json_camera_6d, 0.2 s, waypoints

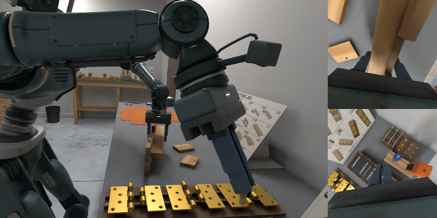R 98 90 274, 36 93 -7, -53 14 -83, 6. L -30 130 973, -7 97 22, -100 -7 1, 62. Base. Camera 401, 7 -97 -22
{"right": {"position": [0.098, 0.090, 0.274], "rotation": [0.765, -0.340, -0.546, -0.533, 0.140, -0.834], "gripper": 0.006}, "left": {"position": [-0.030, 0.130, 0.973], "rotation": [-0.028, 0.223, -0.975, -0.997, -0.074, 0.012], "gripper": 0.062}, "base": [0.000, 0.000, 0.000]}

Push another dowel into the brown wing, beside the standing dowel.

{"right": {"position": [0.098, 0.089, 0.274], "rotation": [0.765, -0.341, -0.546, -0.533, 0.140, -0.834], "gripper": 0.000}, "left": {"position": [-0.030, 0.125, 0.986], "rotation": [-0.029, 0.223, -0.974, -0.997, -0.073, 0.013], "gripper": 0.073}, "base": [0.000, 0.000, 0.000]}
